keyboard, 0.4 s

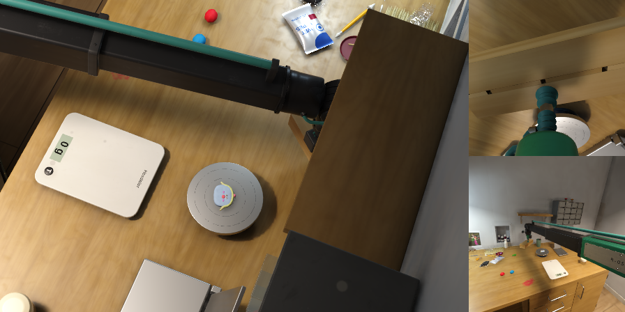R 248 1357 620, 0 100 0, 44 0 -90, 0. Camera 1468, 5 91 41, 100 -6 0

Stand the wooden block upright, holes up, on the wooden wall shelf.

> a60 r41 w20 e4
